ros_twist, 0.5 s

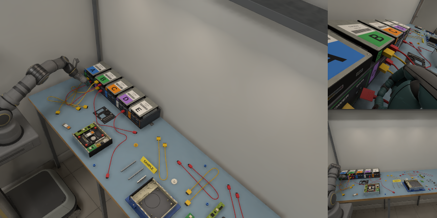R 617 133 35, 43 5 -90, 7 -100 -2, 0, tips 15 29 91, 16 40 91, 6 37 53. Base. Camera -26 -1078 1203, 54 45 -72, 71 -70 10

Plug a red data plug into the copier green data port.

twist: {linear: {x: 0.001, y: -0.001, z: -0.001}, angular: {x: -0.01, y: 0.08, z: 0.00}}
gripper: {position: 0.000}
thumb: {thumb_x: 0.000, thumb_y: 0.000, thumb_z: 0.000}
index: {index_x: 0.000, index_y: -0.003, index_z: -0.002}
middle: {middle_x: 0.000, middle_y: 0.000, middle_z: 0.000}
cmd_vel: {linear: {x: 0.000, y: 0.000}, angular: {z: 0.000}}
